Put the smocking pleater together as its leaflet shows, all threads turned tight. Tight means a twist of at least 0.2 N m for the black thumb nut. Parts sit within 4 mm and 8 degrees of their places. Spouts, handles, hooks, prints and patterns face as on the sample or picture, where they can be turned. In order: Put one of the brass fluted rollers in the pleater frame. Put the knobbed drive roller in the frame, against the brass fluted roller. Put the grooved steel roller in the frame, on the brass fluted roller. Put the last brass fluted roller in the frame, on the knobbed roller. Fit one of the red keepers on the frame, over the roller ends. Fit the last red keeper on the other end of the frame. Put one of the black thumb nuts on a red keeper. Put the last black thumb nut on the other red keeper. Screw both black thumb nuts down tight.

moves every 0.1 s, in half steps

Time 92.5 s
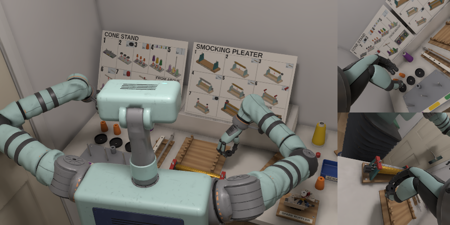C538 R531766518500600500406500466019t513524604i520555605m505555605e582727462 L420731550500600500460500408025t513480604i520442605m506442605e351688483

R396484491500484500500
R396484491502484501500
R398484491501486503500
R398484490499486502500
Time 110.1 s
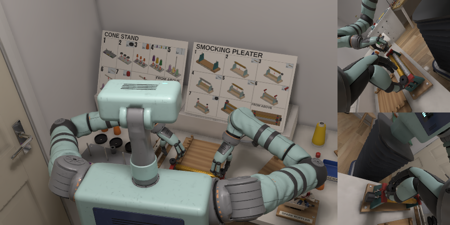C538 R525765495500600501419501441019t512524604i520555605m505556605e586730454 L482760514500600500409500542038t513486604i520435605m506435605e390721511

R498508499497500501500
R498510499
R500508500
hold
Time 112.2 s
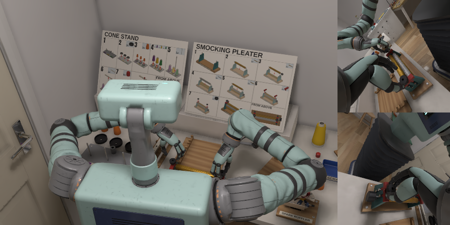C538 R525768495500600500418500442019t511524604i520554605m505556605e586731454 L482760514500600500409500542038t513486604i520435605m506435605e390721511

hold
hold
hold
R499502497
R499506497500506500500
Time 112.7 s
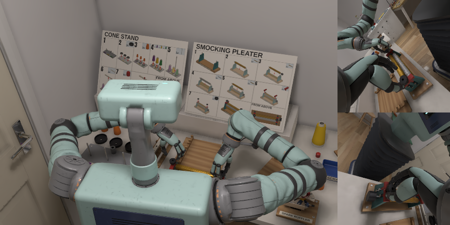C538 R525769495500600500418500442019t511524604i520554605m505556605e586732453 L482760514500600500409500542038t513486604i520435605m506435605e390721511

R499504497500538500500
R499500497500574500500e522524446
R499500497500590500500
R499502497500592500500
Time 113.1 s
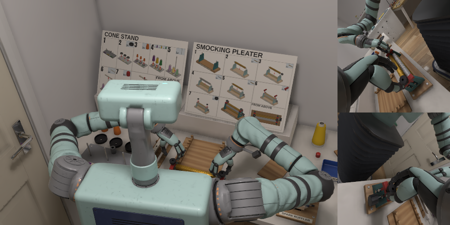C538 R525769495501600500401500484019t510523604i520554605m505555605e590735444 L482760514500600500409500542038t513486604i520435605m506435605e390721511

R499502497502592501500t503513497i499495499e521514435
R499500497502586501500
R498500499502554501500
hold
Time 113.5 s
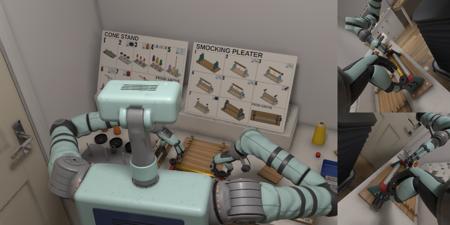C538 R525769495501600501408500540019t510524604i520554605m505556605e594737433 L482760514500600500409500542038t513486604i520435605m506435605e390721511

R499500497500504500500
hold
Rt504513497m500493498
R499496497
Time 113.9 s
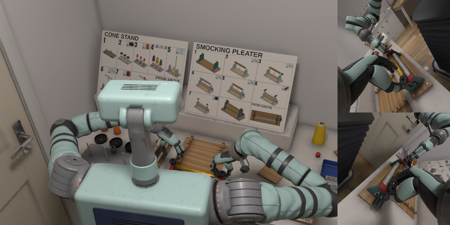C538 R525769495501600500409500541019t511524604i520554605m505556605e594737433 L482760514500600500409500542038t513486604i520435605m506435605e390721511

hold
hold
R499498497
hold
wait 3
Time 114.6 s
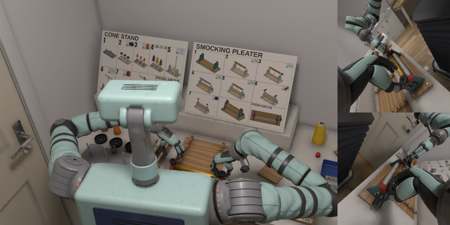C538 R525769495500600500409500541019t512524604i520554605m505556605e594736433 L482760514500600500409500542038t513486604i520435605m506435605e390721511

Rt503512497 L499500497
Rt501506499i499497499m500497499 L498514499
Rt500499500i500501500m500501500 L498530499
L498534499
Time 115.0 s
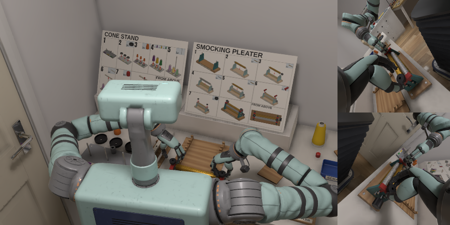C538 R525769495500600500409500541021t511522605i520555605m505557605e594736433 L481765515500600500409500542038t513486604i520435605m506435605e390723511

Rt500498500i500502500m500502500 L498528499
Rt500498500i500502500m500502500 L501516498
R497496497500498500500t500497500i500504500m500503500 L503504499
R485496493500492500500t501492500i500508500m500508500 L511498504
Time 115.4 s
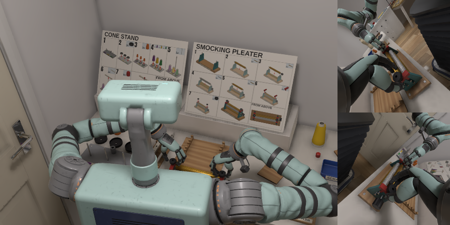C538 R525769494501600500408500540026t511520605i520558605m505559605e594736433 L482768515500600500409500542038t513486604i520435605m506435605e391726510

R473496491500486500500m500507500 L523496506
R471496492500482500500m501504500 L527496502
R473496498500480500500t501497500 L524496497
R477496501500480500500i500501500 L520496492
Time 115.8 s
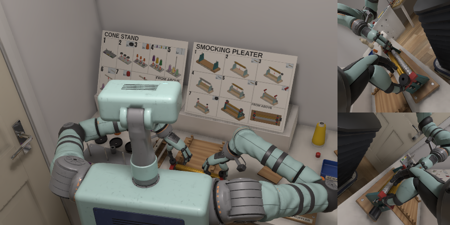C538 R519769493500600500404500527043t514509605i520564605m505565605e592737438 L488768516500600500409500542043t511490605i520435605m506435605e396726512

R480498504500480500500t500504499 L515496486t501496500
R483498507500480500500t498506499 L512498483t502494500
R487496508500480500500t496509499 L509498480t505492500
R494496513500480500500t492510499 L503498478t508491500
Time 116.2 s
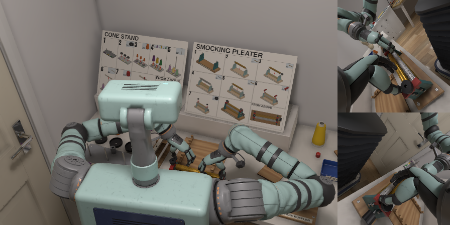C538 R516769494500600500401500513043t522509604i520565605m506565605e589738443 L490768513500600501409500542040t505488604i520435605m506435605e399726512

R497496516502480501500t491509499 L497498478t510492500
R501496515502480501500t486509499 L490498480t512496500
R508498515501478498500t483505500 L484498486t511500500
R515498513501478498500t482498500 L481500494t507504501
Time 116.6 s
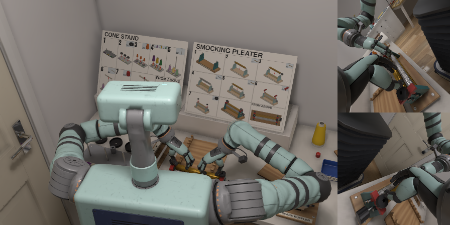C538 R517768496500600500400500498027t515525602i520565605m506565605e588737447 L488768509500600501409500542031t517479603i520435605m506435605e397726512

R518500508500478500500t485492501 L482500496t503505501
R521500499500478500500t490489501 L484500499t500508501
R520498490500480500500t495488501 L486498504t498508501
R514496484500480500500t504493501 L487496508t495508501
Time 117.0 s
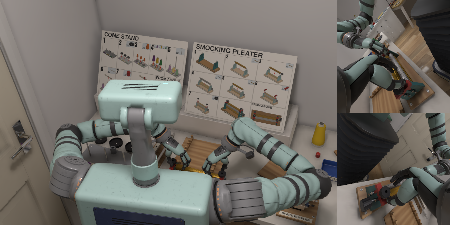C538 R521769496500600500402500482037t503515603i520565605m506565605e588735448 L486768510500600500409500541035t520483604i520435605m506435605e394726511

R509498480500480500500t508497501 L487496513t494508501
R504498480500482500500t510500501 L491498516t492507500
R501498479499482497500t510502501 L499498516t491505500
R495498477498480499500t510504501 L506498515t490502499
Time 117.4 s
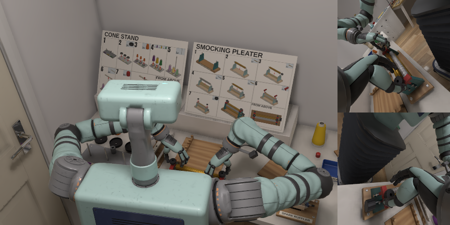C538 R522769492501600500405501468044t511508604i520565605m506565605e589734447 L485768514500600500409500541044t515492605i520435605m506435605e393726511

R490498478500480500500t508507500 L510496509
R487498481500480500500t505509500e490508511 L513496506t495496499
R484496486500480500500t502509500 L514496502t498495500
R483496494500480500500t499507500 L516496497t500494500
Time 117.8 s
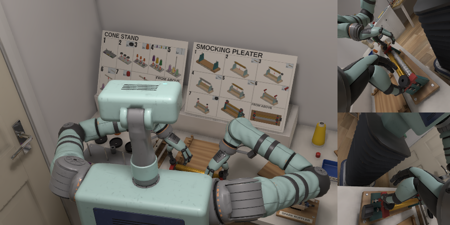C538 R520769489500600501411501454037t519515605i520565605m506565605e588735449 L488768515500600500409500542044t508491604i520435605m506435605e396726512

R484498499500482500500t497505500 L515498492t502493500
R486498504500482500500t494503499 L511498487t504493500
R489498509500482500500t493501500 L508498484t505493500
R491498514500488500500t491497500 L502498482t507493501
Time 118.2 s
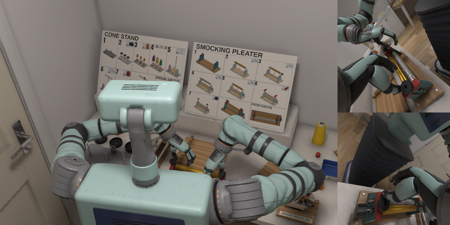C538 R517769490500600500418500443029t520523603i520565605m506565605e585734454 L490768513500600500409500542039t505486604i520435605m506435605e399726512

R497498516t489493501 L496498480t509494501
R503500518t489489501 L492500480t511497501
R509500518t491486501 L487500483t512502501
R515500513t494483501 L483500488t510506501
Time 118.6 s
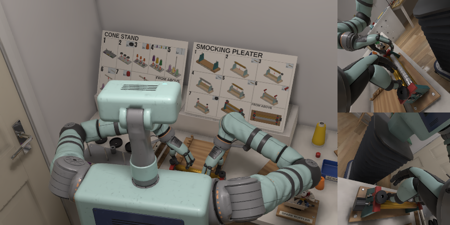C538 R518768493500600500419500442031t507521603i520565605m506565605e583733456 L489768509500600501409500542030t514477604i520435605m506435605e397726512

R516500508t499483501 L481500494t507508501
R516500501t502486500 L481500500t503510501
R516498495t504492500 L484498505t500509501
R514496490t505502500 L485498508t497508500
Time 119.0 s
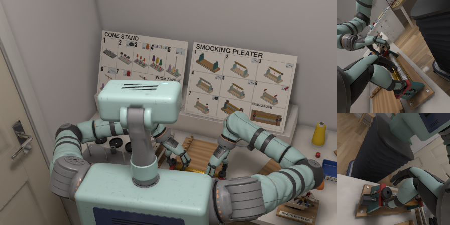C538 R522769494500600500418500442046t508506604i520565605m506565605e585733455 L485768510500600500409500542038t520486605i520435605m506435605e394726511

R510496489t505506501 L488498511t495506500
R505498485t503507501 L495498515t494504500
R501498484t503507500 L499498515t494501500
R497498482t503508500 L506496513t494499500
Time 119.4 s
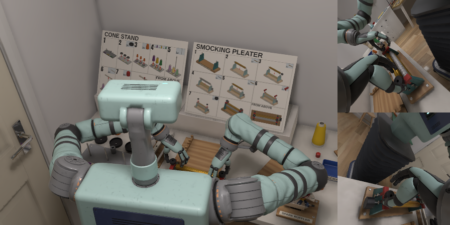C538 R523769491500600501418501442045t511507605i520565605m506565605e587732453 L485769514500600500409500542044t515492605i520435605m506435605e393726511

R492498480t504510500 L510496509t495497500
R487498483t503511500 L513496506t496495500
R483496488t501512499 L515496501t497493499
R478496495t498511499 L516498497t499493499
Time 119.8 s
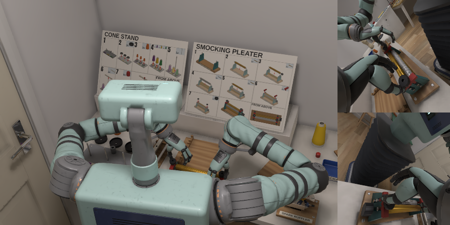C538 R521769488500600500418500442038t517514605i520565605m506565605e587733452 L488768515500600500409500542045t509492604i520435605m506435605e396726512

R479498501t496508499 L515498492t501491499
R481498506 L511498487t503491500
R484498510t492502500 L508498482t504491500
R489498513t492498500 L504498480t507492500
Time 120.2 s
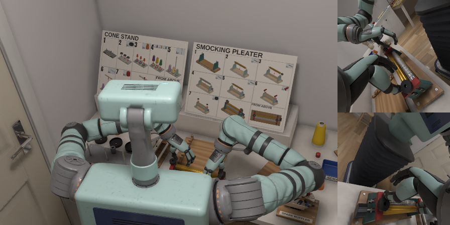C538 R517769490500600500418500442028t516524603i520565605m506565605e585734454 L490768513500600500409500542038t505486604i520435605m506435605e398726512

R495498515t492494500 L499498479t509493500
R501498517t493491501 L492498479t510497500
R505498516t494488501 L487498483t510501501
R510500514t497485501 L483500488t508505501
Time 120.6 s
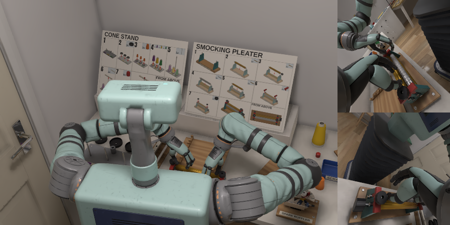C538 R518769493500600500418500442029t507523603i520565605m506565605e584733456 L489768510500600501409500542029t514477603i520435605m506435605e397726512

R513500511t500484501 L481500494t506508502
Rt503485501 Lt503509502
R504498499t505489501 Lt499510501
Rt505494501 L499498497t497508501
